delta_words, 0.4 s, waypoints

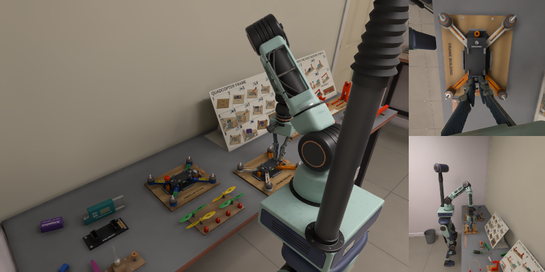R 312 768 1071, 0 100 0, -83 0 56, 11. Base. Camera 833, -1 53 85, 100 1 0

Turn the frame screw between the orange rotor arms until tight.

R right 3 near 5 cw 36 open 1 B500500500
